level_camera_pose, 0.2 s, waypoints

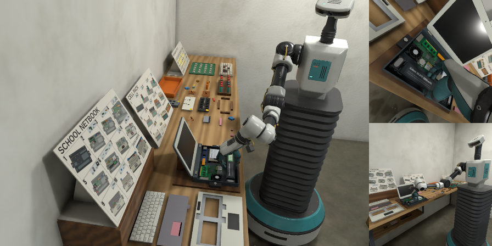R 229 774 992, 20 97 12, -97 18 13, 35, tips 15 22 124, 23 71 125, 6 73 125, -10 43 56, -22 41 51. Base. Camera 810, 2 50 87, 100 -3 0
R557693498520597512403518513035t500500500i500500500m500500500r500500500l500500500 B500500500

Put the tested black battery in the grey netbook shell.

R557693498520597513403518513039t500497500i500502500r500499500
